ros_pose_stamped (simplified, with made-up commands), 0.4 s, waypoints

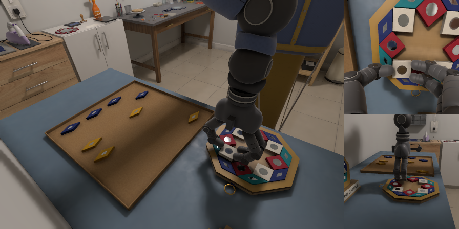R 737 -56 34, 1 -1 -100, 18 98 -1, 33, tips 0 -28 159, 15 28 160, -15 28 160. Camera 1103 -27 461, -67 -38 -64, -46 89 -5
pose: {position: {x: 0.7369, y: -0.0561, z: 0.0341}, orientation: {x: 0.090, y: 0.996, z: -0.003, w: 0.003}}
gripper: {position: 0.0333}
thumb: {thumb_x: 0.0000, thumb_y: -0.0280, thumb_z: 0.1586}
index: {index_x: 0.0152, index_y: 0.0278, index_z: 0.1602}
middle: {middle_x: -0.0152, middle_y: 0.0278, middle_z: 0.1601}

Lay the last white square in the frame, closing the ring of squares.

pose: {position: {x: 0.7363, y: -0.0584, z: 0.0328}, orientation: {x: 0.091, y: 0.996, z: -0.003, w: 0.003}}
gripper: {position: 0.0188}
thumb: {thumb_x: 0.0000, thumb_y: -0.0212, thumb_z: 0.1556}
index: {index_x: 0.0152, index_y: 0.0227, index_z: 0.1582}
middle: {middle_x: -0.0152, middle_y: 0.0228, middle_z: 0.1581}
